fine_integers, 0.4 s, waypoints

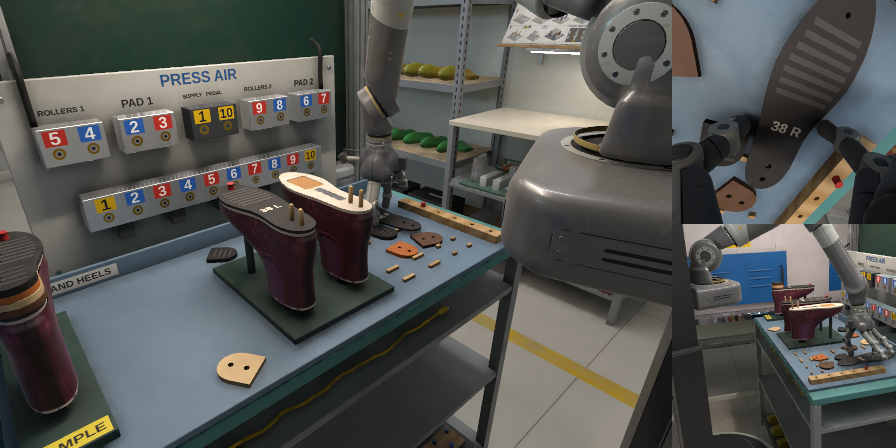R 529 -377 43, 2 -13 -99, 13 -98 13, 76, tips 0 -51 175, 30 124 157, 0 48 178, -30 124 157. Base. Camera 108 547 479, 47 -78 -42, -86 -51 -2
52917,-37749,4318,30062,2040,164,7588,0,-5085,17517,3034,12440,15673,0,4833,17828,-3034,12433,15731,0,0,0

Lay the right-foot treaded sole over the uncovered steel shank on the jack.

52303,-38157,5700,30607,22,-10,1859,0,-3207,16800,3034,12131,15924,0,2321,16591,-3034,12086,16020,-40,0,-3
